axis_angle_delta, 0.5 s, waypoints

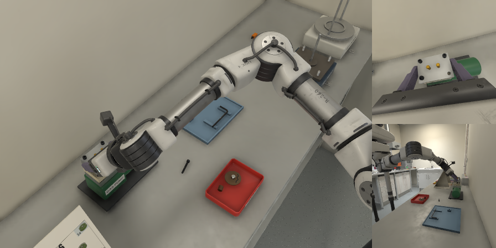R 836 218 150, 70 -6 -71, -8 -100 1, 78. Base. Camera 379 533 866, 36 -55 -75, -82 -57 3

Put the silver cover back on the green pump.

position: 0.0 0.0 -0.9; gripper: 6.8
base: 0.0 0.0 0.0
